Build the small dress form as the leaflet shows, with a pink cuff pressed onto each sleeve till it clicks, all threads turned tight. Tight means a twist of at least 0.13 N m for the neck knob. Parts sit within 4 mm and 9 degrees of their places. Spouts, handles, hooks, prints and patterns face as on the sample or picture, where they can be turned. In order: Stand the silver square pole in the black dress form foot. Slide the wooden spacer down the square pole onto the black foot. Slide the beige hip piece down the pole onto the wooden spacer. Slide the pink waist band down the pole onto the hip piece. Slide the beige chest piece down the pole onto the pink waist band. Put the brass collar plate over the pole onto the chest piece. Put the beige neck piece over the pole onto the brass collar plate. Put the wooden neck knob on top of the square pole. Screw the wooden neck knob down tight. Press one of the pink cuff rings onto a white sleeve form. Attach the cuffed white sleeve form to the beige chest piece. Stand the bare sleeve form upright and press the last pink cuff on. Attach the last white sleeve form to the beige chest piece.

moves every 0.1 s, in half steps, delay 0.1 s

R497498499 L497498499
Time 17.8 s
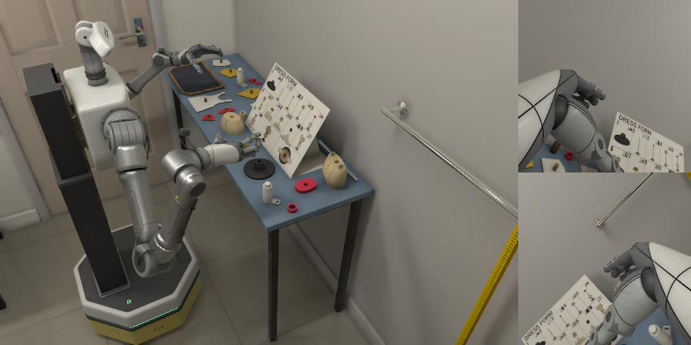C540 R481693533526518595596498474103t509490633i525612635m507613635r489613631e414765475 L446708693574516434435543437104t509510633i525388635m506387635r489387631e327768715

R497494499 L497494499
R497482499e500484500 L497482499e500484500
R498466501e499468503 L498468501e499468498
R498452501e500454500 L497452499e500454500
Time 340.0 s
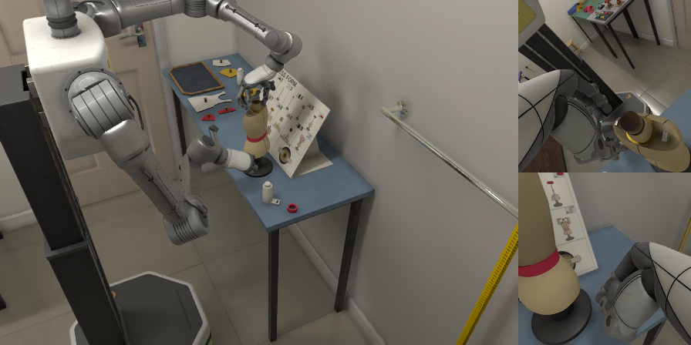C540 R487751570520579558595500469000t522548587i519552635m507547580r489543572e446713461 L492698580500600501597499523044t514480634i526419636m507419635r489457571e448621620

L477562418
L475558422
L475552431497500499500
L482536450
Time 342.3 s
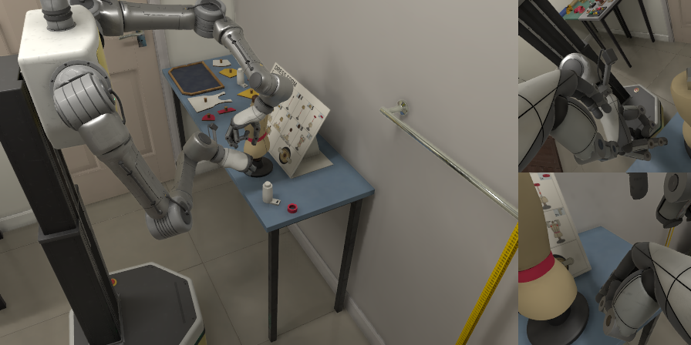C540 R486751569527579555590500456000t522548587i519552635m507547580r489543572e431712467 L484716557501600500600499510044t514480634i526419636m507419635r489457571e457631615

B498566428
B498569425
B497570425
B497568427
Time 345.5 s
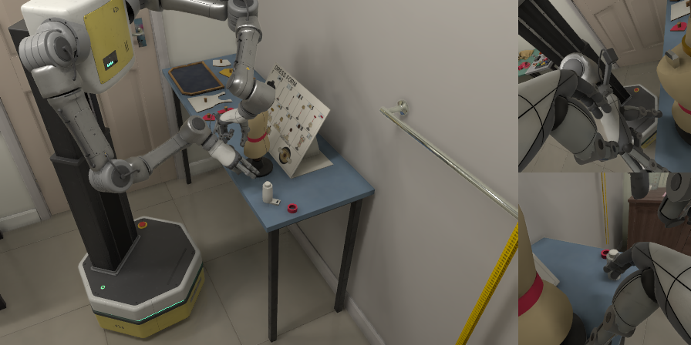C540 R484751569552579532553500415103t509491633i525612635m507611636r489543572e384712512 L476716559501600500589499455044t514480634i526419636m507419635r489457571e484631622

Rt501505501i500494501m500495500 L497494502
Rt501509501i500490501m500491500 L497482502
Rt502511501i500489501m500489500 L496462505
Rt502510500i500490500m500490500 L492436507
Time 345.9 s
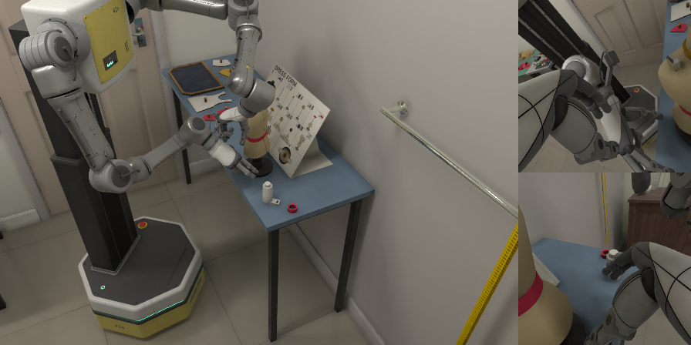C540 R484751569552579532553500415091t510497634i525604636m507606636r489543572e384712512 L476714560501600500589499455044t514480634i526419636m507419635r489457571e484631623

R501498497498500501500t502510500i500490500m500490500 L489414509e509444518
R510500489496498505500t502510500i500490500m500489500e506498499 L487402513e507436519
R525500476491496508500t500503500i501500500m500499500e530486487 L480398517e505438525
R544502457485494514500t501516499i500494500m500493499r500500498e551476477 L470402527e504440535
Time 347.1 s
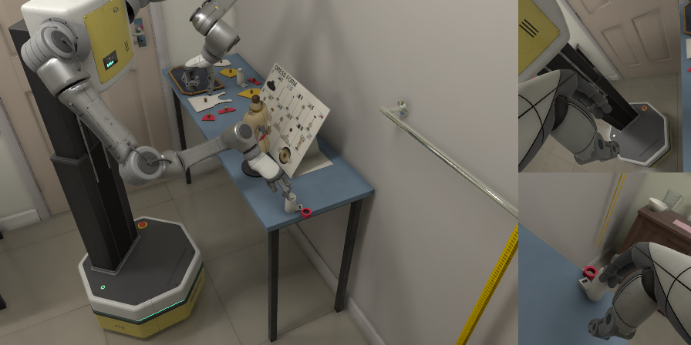C540 R514751538520597514565498424058t513514634i526588636m507589635r489543571e411696502 L448682585502600499589498455044t514480634i526419636m507419635r489457571e486605649

R546508456494496510500 L457586537
R524518478496498505500 L473596525
R505520497e510496513 L481598516e502570499
Re504498511 L486592511e499564494
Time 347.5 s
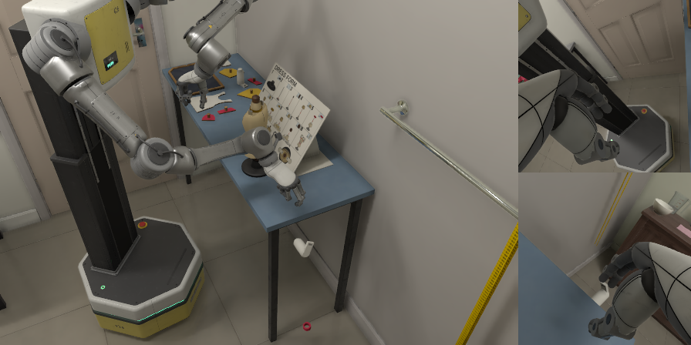C540 R523754530513599512567500426058t513514634i526588636m507589635r489543571e420690503 L440703592500600500589500455044t514480634i526419636m507419635r489457571e487620652

L488574507e497554495
L491550505e496540498
L495528503e498522501
Le499506498
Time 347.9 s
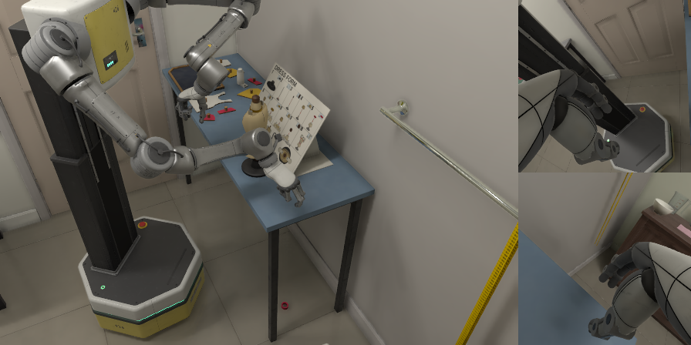C540 R522754530513598511567500425058t513514634i526588636m507589635r489543571e419690504 L439715593500600500589500455044t514480634i526419636m507419635r489457571e487629652

hold
L497498499
hold
hold
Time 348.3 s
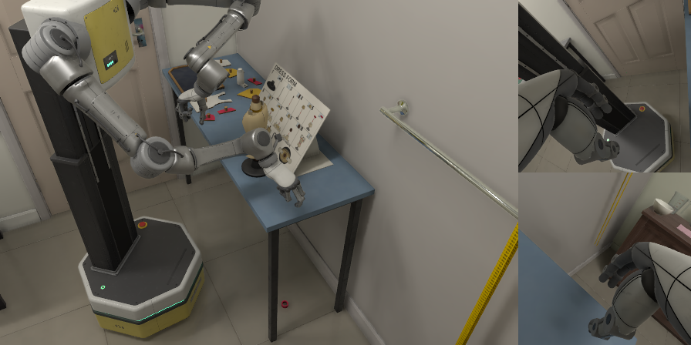C540 R522754530513598511567500425058t513514634i526588636m507589635r489543571e419690504 L439716593501600500589499455044t514480634i526419636m507419635r489457571e487628651

hold
L497498499
hold
hold
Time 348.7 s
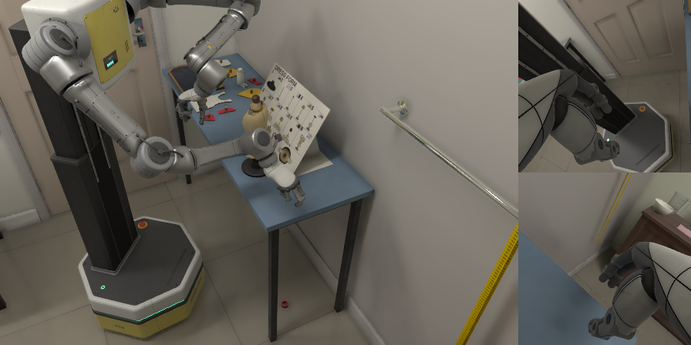C540 R522754530513598511567500425058t513514634i526588636m507589635r489543571e419690504 L439716593501600500589499455044t514480634i526419636m507419635r489457571e487628651

hold
hold
R497496490504502502500
R494492478509502507500
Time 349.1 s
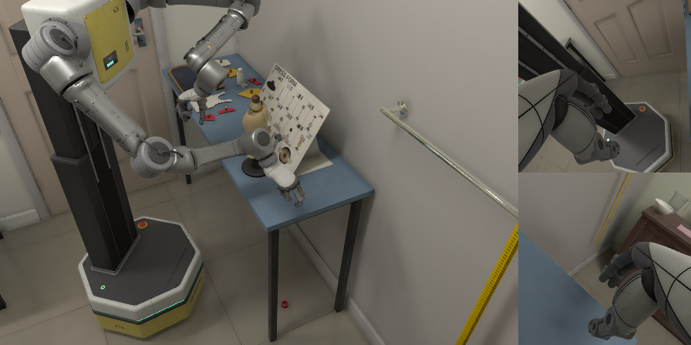C540 R522754530513598512566501425058t513514634i526588636m507589635r489543571e419689504 L439716593501600500589499455044t514480634i526419636m507419635r489457571e487628651

R488488456516504511500
R482484439521506516500
R478480424526508520500
R477478418528508523500e499470447
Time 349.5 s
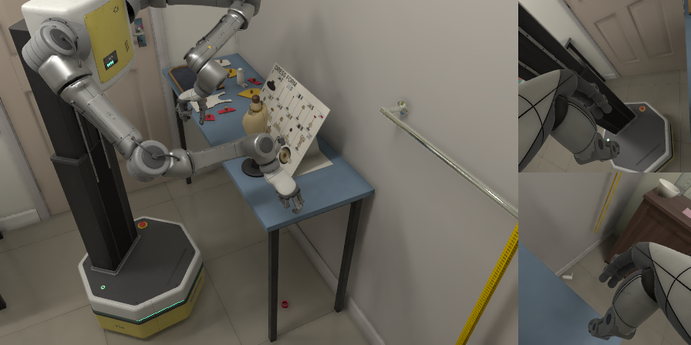C540 R520752521504597523563515424058t513514634i526588636m507589635r489543571e418688498 L439716593500600500589499455044t514480634i526419636m507419635r489457571e487628651

R478478416528510523500e503464450
R478476416528510523500
R476476417528508523500
R477478418528508523500
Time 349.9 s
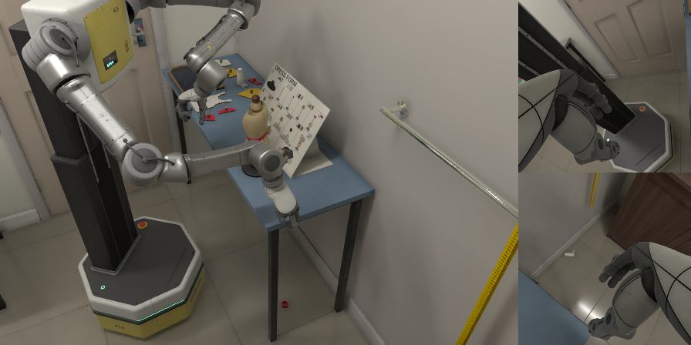C540 R515747503491590543553541426058t513514634i526588636m507589635r489543571e417682487 L439716593501600500589499455044t514480634i526419636m507419635r489457571e487628651

R477480418528508523500
R477478418528508523500
R477480425525508522500
R479482433523508519500
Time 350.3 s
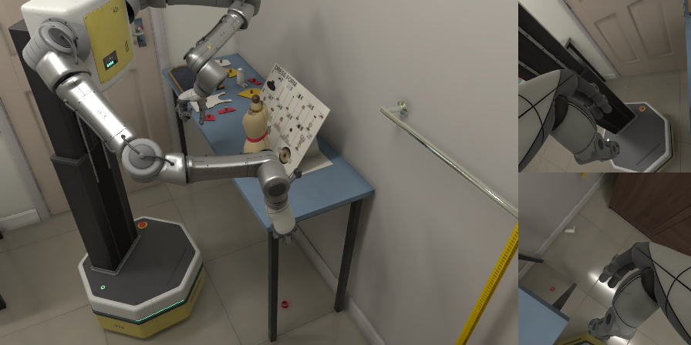C540 R510743487480576561540564434058t513514634i526588636m507589635r489543571e420674481 L439716593501600500589499455044t514480634i526419636m507419635r489457571e487628651

R483486452515506514500
R488490472510504508500
R494492490
hold
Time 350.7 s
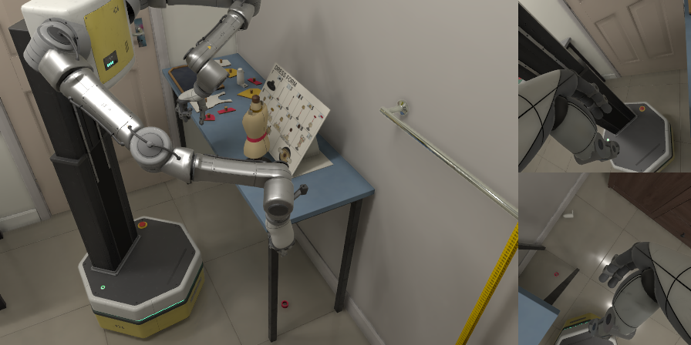C540 R508741477476567571531574441058t513514634i526588636m507589635r489543571e427666482 L439716593501600500589499455044t514480634i526419636m507419635r489457571e487628651

R495496503
hold
L499500503t500501500i500499500m500499500
L499502514500496500500t499504500i500496500m500495500
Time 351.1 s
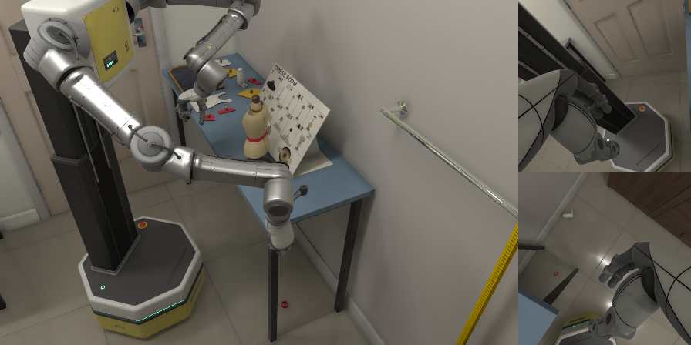C540 R508741477476567570531574440058t513514634i526588636m507589635r489543571e428666483 L439716593501600500589499455045t514480634i526419636m507419635r489457571e487628651

L499502533500490500500t499507500i500493500m500493500
L499506561499484498500
L500510586498476497500
L500512605496472498500
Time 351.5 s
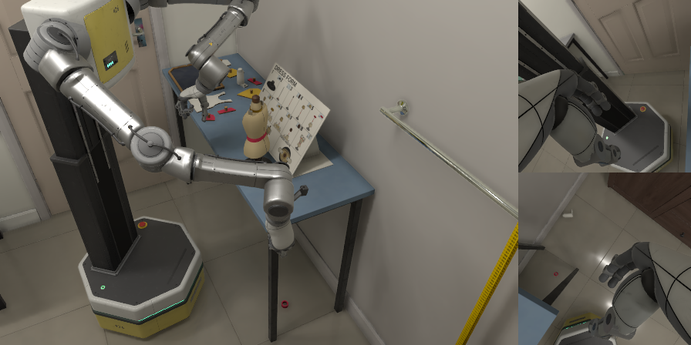C540 R508741477476567570531574440058t513514634i526588636m507589635r489543571e428666483 L439717602501600500593499463057t513486634i526412636m507412635r489457571e486628660

L500512614497468499500
L501514616499468498500e447480634
L502514613499468498500e437474628
L501512611499468498500e428466622
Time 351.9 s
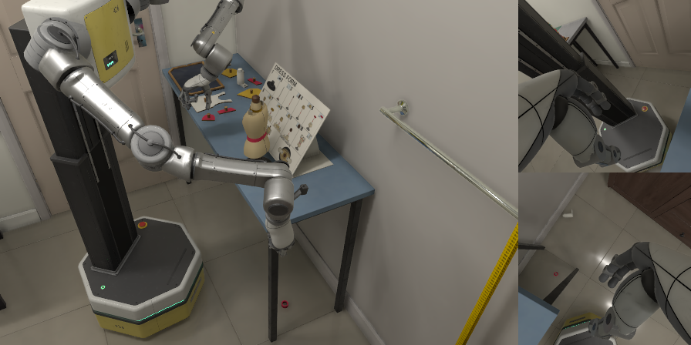C540 R508741478476567570531574440058t513514634i526588636m507589635r489543571e428666483 L439720628503600498599497488058t512486634i526412636m507412635r489457571e473624696

L501512611501466497500
L504514609500466496500
L506516608498464497500
L510514603498462497500
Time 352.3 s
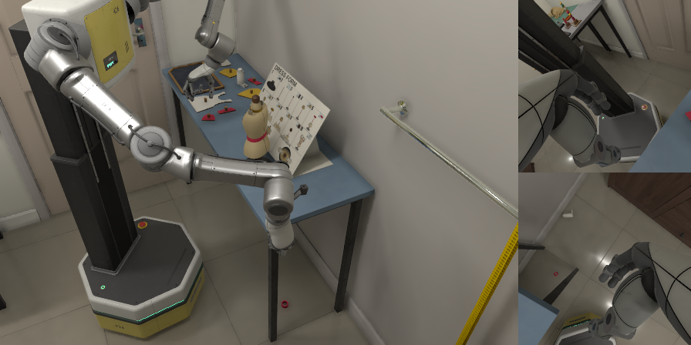C540 R508741477476567570531574440058t513514634i526588636m507589635r489543571e427666482 L440723648505600498599495511058t512486634i526412636m507412635r489457571e459618714

L513514597499462498500
L517514590499462498500
L517512583500462496500
L519512575500462496500
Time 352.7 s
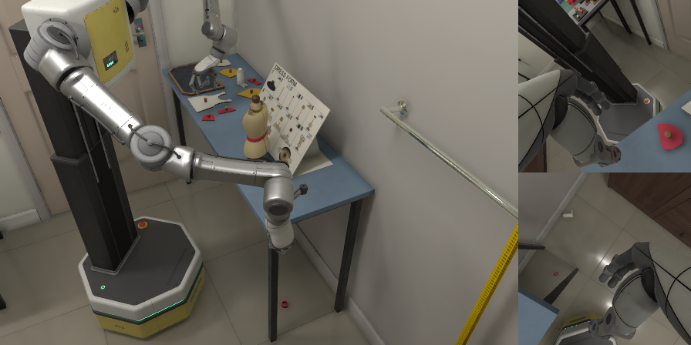C540 R508741478476567570531574440058t513514634i526588636m507589635r489543571e428666483 L443726669507600498592494538058t512486634i526412636m507412635r489457571e440610727

L520512569499460498500
L523512563499460498500
L526512559498462497500
L527512554498462497500
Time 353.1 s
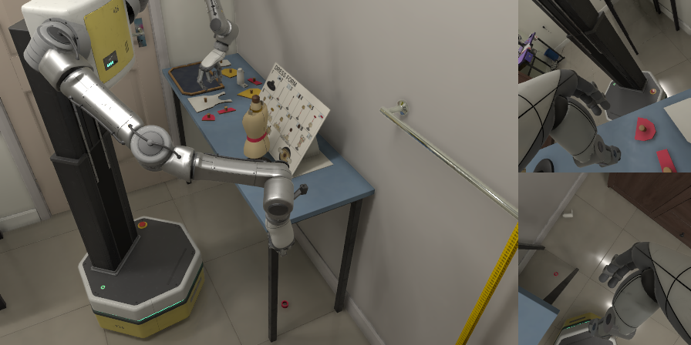C540 R508741478476567570531574440058t513514634i526588636m507589635r489543571e428666483 L449730685510600499575493566058t512486634i526412636m507412635r489457571e430605732

L527512549498462497500
L528510544500462496500
L532510542500462496500e502500499
L534510538498462497500e508504498
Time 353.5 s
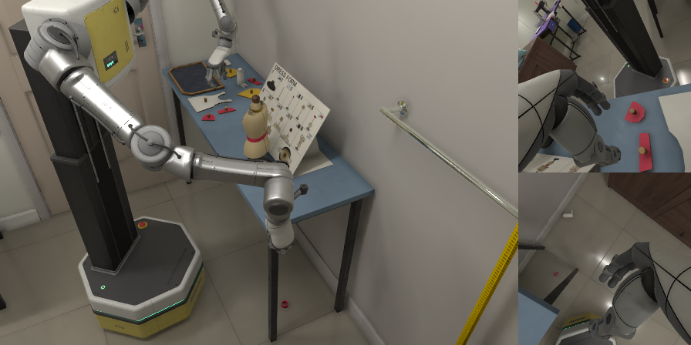C540 R508741478476567570531574440058t513514634i526588636m507589635r489543571e428666483 L455732695512599501556493582058t512486634i526412636m507412635r489457571e427604733

L537512534498462497500
L538512533499462498500
L542512528498462497500
L545512525498462497500
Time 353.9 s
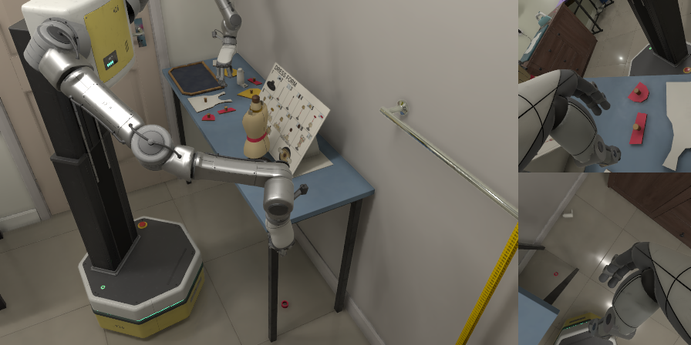C540 R508741478476567570531574440058t513514634i526588636m507589635r489543571e428666483 L463735702513599503531493595058t512486634i526412636m507412635r489457571e428606733

L548512522498462497500
L552512518498462497500
L556514511498462497500e511528498
L562514507498462497500e507534500
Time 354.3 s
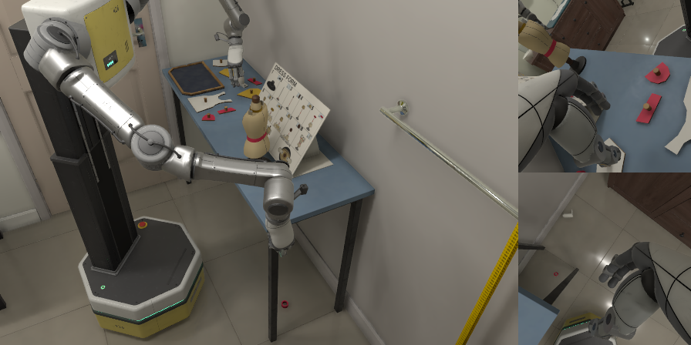C540 R508741478476567570531574440058t513514634i526588636m507589635r489543571e428666483 L474738707514599505503495600058t512486634i526412636m507412635r489457571e431609733

L567514502498462497500e507538500
L574514495500460496500e514538496
L578516491500460496500e518542494
L584516485500462496500e523542488
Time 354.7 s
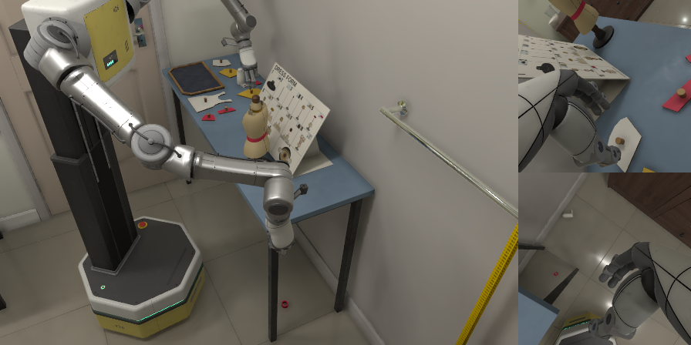C540 R508741478476567570531574440058t513514634i526588636m507589635r489543571e428665483 L490742708513599508474496596058t512486634i526412636m507412635r489457571e432616732

L588516480499462494500e527546484
Re510492506 L591516476499462494500e533546481
L591518476500462496500e540544474
L585526479500464496500
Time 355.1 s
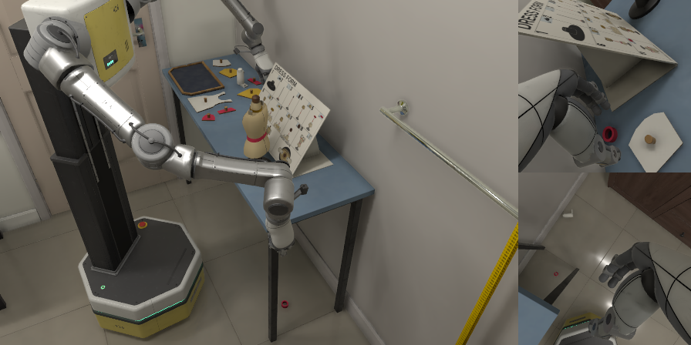C540 R508741478476567570531574440058t513514634i526588636m507589635r489543571e428665482 L511747704512599510445498584058t512486634i526412636m507412635r489457571e439628728

L576530483499470494500
L548532490500482496500
L519528496
L500516500
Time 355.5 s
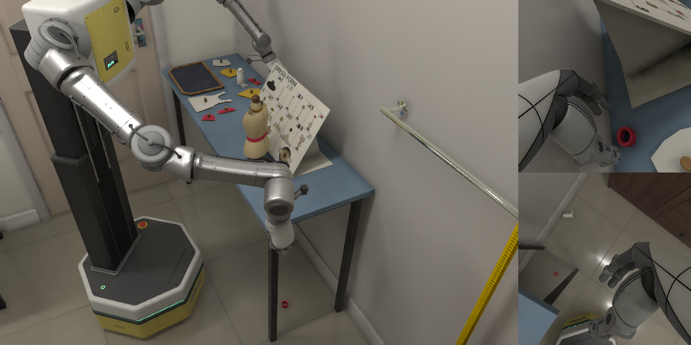C540 R508741478476567570531574440058t513514634i526588636m507589635r489543571e428666482 L522753703512599511433500575058t512486634i526412636m507412635r489457571e446634723

hold
hold
hold
hold
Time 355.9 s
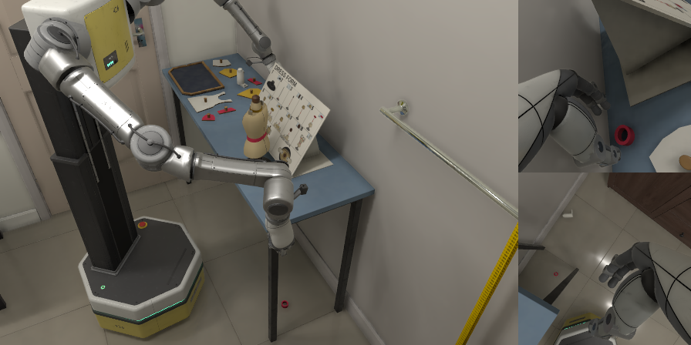C540 R508740478476567570531574440058t513514634i526588636m507589635r489543571e427666482 L522754703513599511434500575058t512486634i526412636m507412635r489457571e446636723

L499498498
L499498498
L499496498
hold
hold
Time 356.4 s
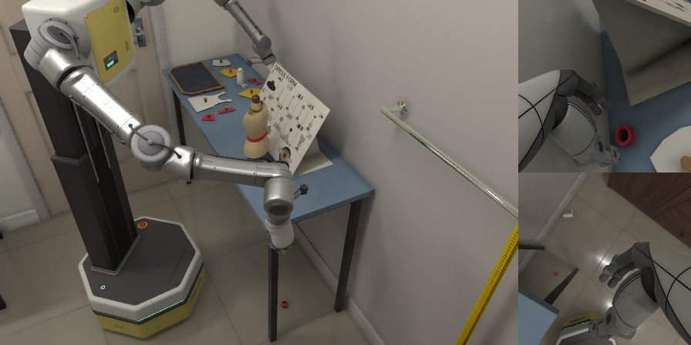C540 R508741478476567570531574440058t513514634i526588636m507589635r489543571e428666482 L522755703513599511434500575058t512486634i526412636m507412635r489457571e446636723

hold
L499506498
L501518497
L502536499499498498500
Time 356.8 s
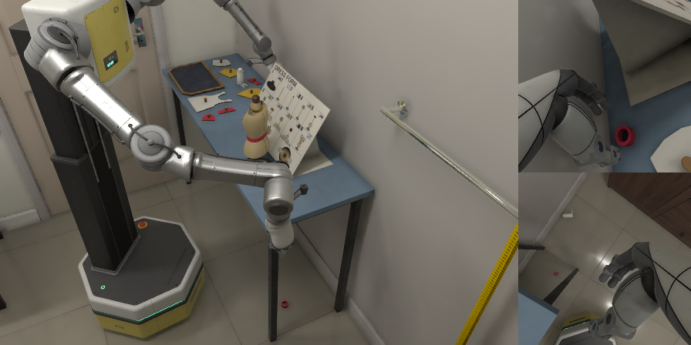C540 R508741478476567570531574440058t513514634i526588636m507589635r489543571e428666482 L523756703513599512434500575058t512486634i526412636m507412635r489457571e446637723

L504548502t501496500i500502500m500502500
L502546503t501493500i500505500m500505500
L502538503i500505500m500505500
L501528502i500505500m500505500
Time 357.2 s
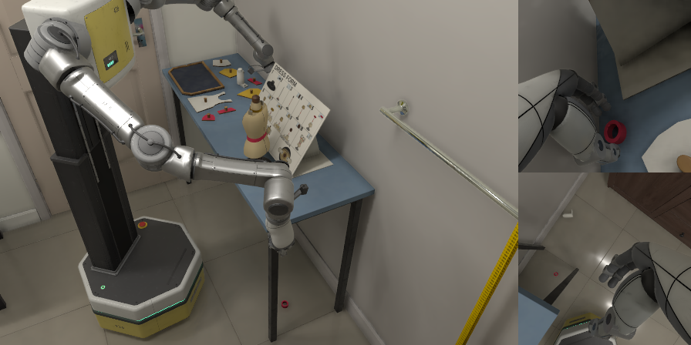C540 R508741478476567570531574440058t513514634i526588636m507589635r489543571e428666482 L524765703513599511433500574050t513482634i526415636m507415635r489457571e445647720

L500518500t500497500i500502500m500502500
L500508500t501491498i500505499m500504499r500500498
Lt501483497i499508499m500508498r500500497
Lt500502500i500501500m500501500r500500501
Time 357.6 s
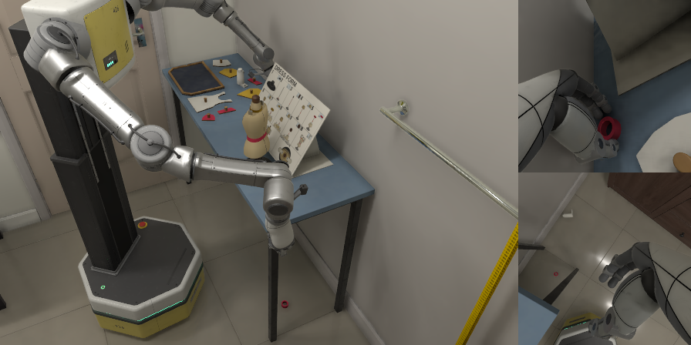C540 R508741477476567570531574440058t513514634i526588636m507589635r489543571e428665482 L524769703513598511433501574038t515474633i526420635m507420635r489457570e445653719

Lt499505501i500500501m500499501
Lt499506501i500502500m500498501
Li500504500
Lt500501500i500505500
hold
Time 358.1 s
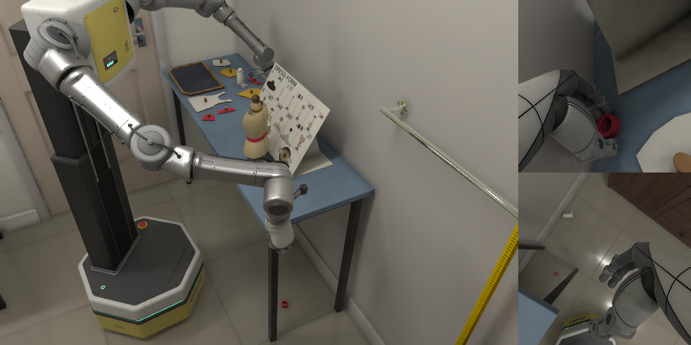C540 R508741478476567570531574440058t513514634i526588636m507589635r489543571e428665482 L524769703514598511433501574038t514476634i525423635m507420635r489457570e445653719

Li500505500
Li500506500
hold
Lt500501500i500507499
Li500507499
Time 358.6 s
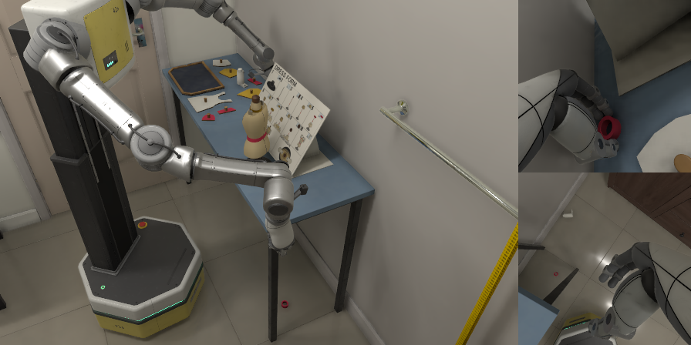C540 R508741478476567570531574440058t513514634i526588636m507589635r489543571e428665482 L525769703514598511433501574037t514477634i525427636m507420635r489457571e445653719

Li500506500
Li500505500
Lt500493499i500503499m500503499r500499500
Lt501485497i499506497m500507498r500499498
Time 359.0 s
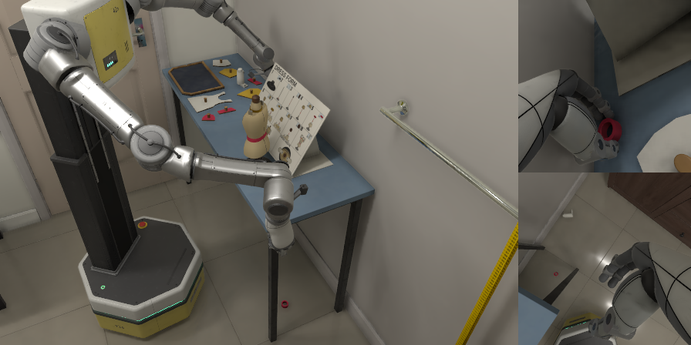C540 R508741477476567570531574440058t513514634i526588636m507589635r489543571e428665482 L525768703514598511433501574036t514478634i525432636m507420635r489457571e445653719

Lt502479496i499508497m500509498r500500497
Lt501483496i499510497r500500497
Lt501483496i498513496m500505498r500500497
Lt501483496i498514496m500506498r500500497
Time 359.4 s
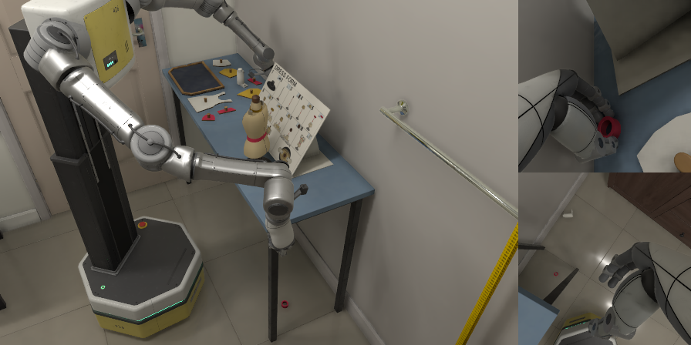C540 R508741478476567570531574440058t513514634i526588636m507589635r489543571e428665482 L525769703514598511433501574028t515473633i526431635m507427634r489457567e445653719

Lt501483496r500499497
L498498501t501482496m499505499r500499497
L496488500t501482496r500499497
L496476500t501482496r500499497e510474501
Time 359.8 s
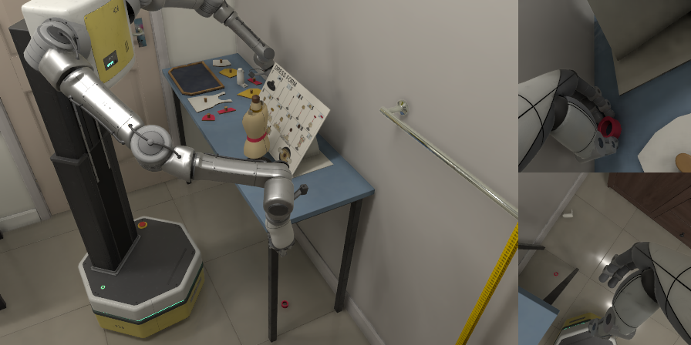C540 R508741478476567570531574440058t513514634i526588636m507589635r489543571e428665482 L525768703513599511433501574027t515474634i527432635m507428634r489456563e445653719

L495454503502502499500t500488497i498510497m500501499e512456509
L488440507500504500500t500488497r500499498
L471442529500512500500t500487497i498511497m500502499r500499499
L450452553498522501500t501484497m500503500
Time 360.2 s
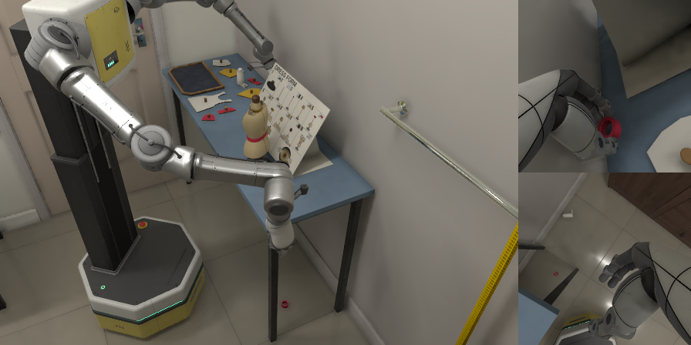C540 R508741478475567570531574440058t513514634i526588636m507589635r489543571e428666482 L523759705514598511435501576028t515474634i526432635m506428633r489454560e445644722

L435462574498530501500t501482496i497513496m500504499r500499500
L428466582498532501500t501482496m500505499
L426470583498534501500t501482495
L427470581498534501500t501482495
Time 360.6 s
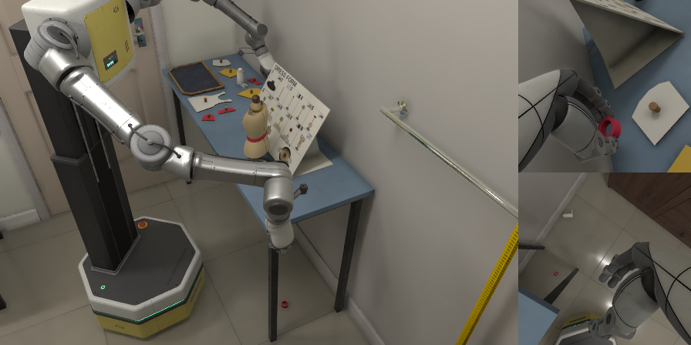C540 R508740478476567570531574440058t513514634i526588636m507589635r489543571e428666482 L510752720516598508452501588028t515473634i526431636m507428634r489453560e432641731

L425470582497534502500t501482495e458506516
L426468583497534502500t500482495e469510511
L423470585499534503500t500482495
L425470584499532503500t500482495
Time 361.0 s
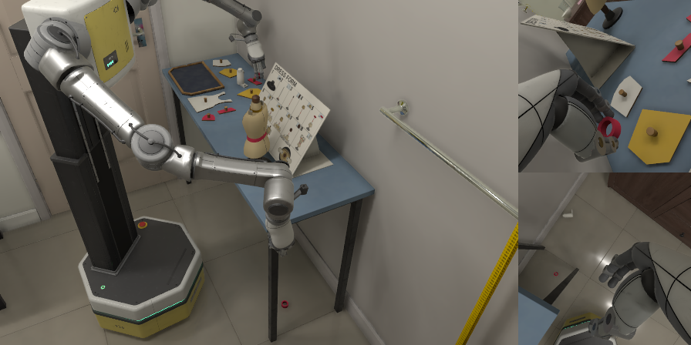C540 R508741478476567570531574440058t513514634i526588636m507589635r489543571e428665482 L495745737517599503475502597027t515473634i526431636m507428634r489453560e423641735

L425470584498534501500t500482495
L427472581498534501500t500482495
L434484572499530503500t500482495
L444500559499524503500t500482495
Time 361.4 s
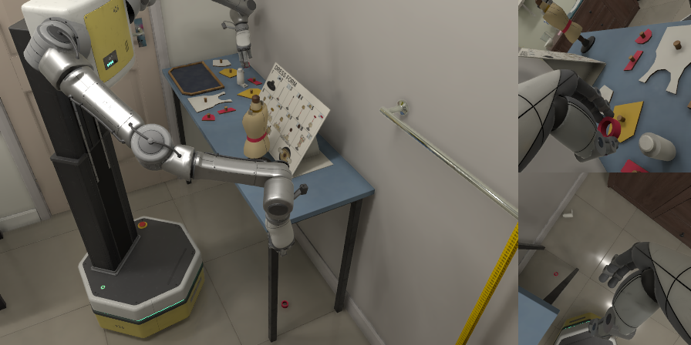C540 R508740478476567570531574440058t513514634i526588636m507589635r489543571e428665483 L480740754516599498499502600027t515473634i526431636m507428634r489453560e420641736

L466516532t500482495
L485524509501504502500t500482495
L493518500t500482495
Lt499488497i499511497m500502499
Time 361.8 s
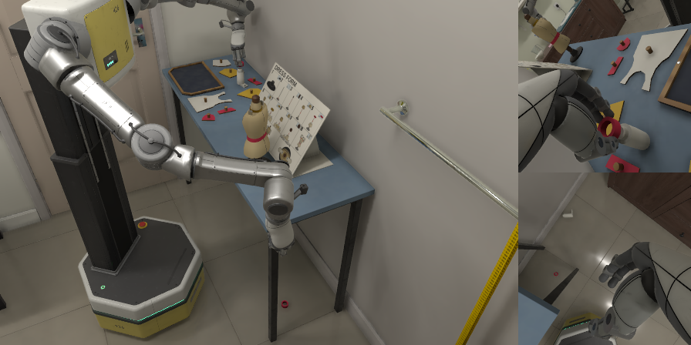C540 R508741478476567570531574440058t513514634i526588636m507589635r489543571e428665483 L475743760515599496507503600027t515473634i526431636m507428634r489453560e423648733

Lt499488497
Lt499488497i498511497
Lt499488497
Lt499488497
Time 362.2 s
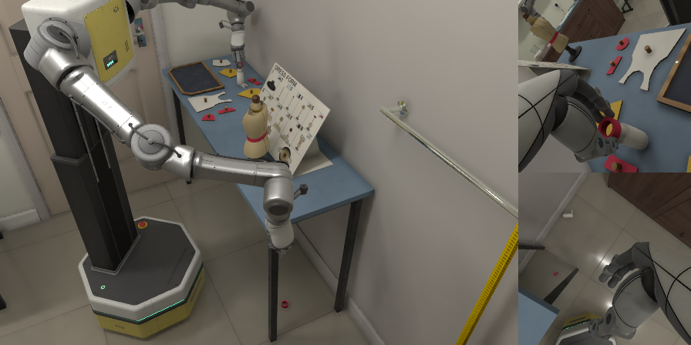C540 R508741478476567570531574440058t513514634i526588636m507589635r489543571e428665482 L474744760515599497507502600028t515474634i526431636m507428634r489453560e424649732

Lt499487497
Lt499487497
Lt499487497
Lt499487497
Lt499487497
L496496498t499487497
L495500496t499480495i498514495m500505498
L494510494501500502500t500472492i497517494m500509497
L496516493t500472492i497518494
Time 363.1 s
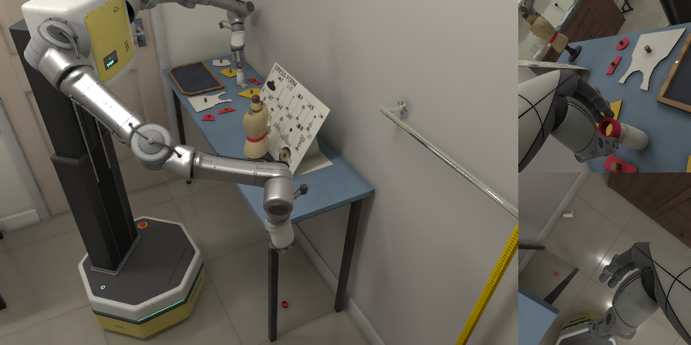C540 R508741478476567570531574440058t513514634i526588636m507589635r489543571e428665482 L474744760515599497507502600027t515474634i526432636m507429634r489453560e424649732

L497514495499500503500t501471491i497519494m500510497
L499512498t501471490i497520493
L496514498t500471491
L499512498502502499500t500471491
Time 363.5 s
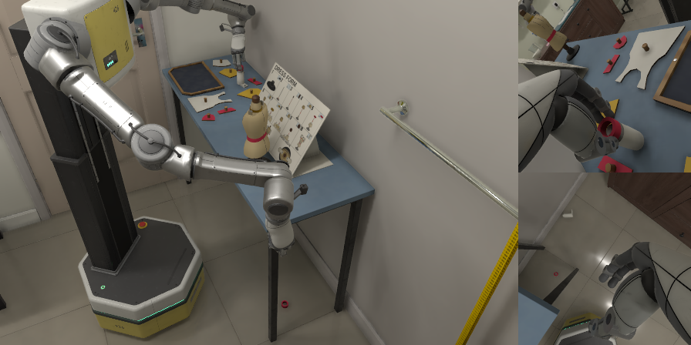C540 R508741478476567570531574440058t513514634i526588636m507589635r489543571e428665483 L474748760513599496507503600027t515473634i526432636m507429634r489453560e428654729

L499512498t500471491
L496512493500500500500t500471490i497519493
L496510493t501469490i497520493m499510496e512524481
L497510495t502464487i496521492m499512495e497520490
